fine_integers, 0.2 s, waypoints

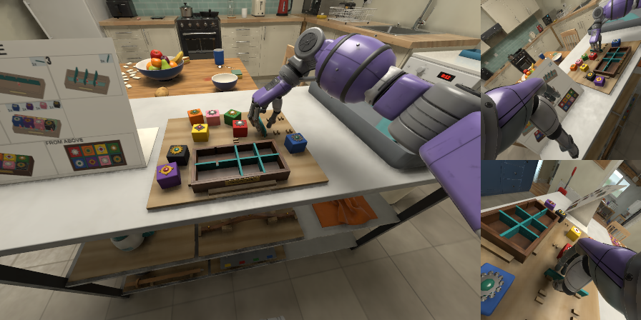R 620 -160 41, 0 0 -100, 0 100 0, 18, tips 15 30 124, 24 63 126, 7 63 126, -10 40 66. L 362 363 274, 0 -1 -100, -91 42 0, 96, tips 15 12 123, 21 -106 124, 4 -106 125, -13 -107 122. Base. Head -10 46. Camera 205 -14 332, 68 -12 -72, -17 -99 0
61977,-16021,4140,-24,31385,37,1782,1479,3042,12405,2406,6324,12585,660,6324,12558,-1016,4002,6574,36248,36340,27430,16913,-26418,57,9600,1503,1203,12307,2108,-10568,12423,398,-10621,12530,-1253,-10690,12154,0,0,0,-1695,8062

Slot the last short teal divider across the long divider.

61978,-16021,3540,-24,31378,40,1769,1479,3004,12404,2403,6376,12581,658,6329,12555,-1014,3987,6559,36253,36324,27436,16913,-26415,54,9600,1503,1203,12307,2108,-10567,12423,398,-10621,12530,-1253,-10691,12154,1,1,0,-1691,8056
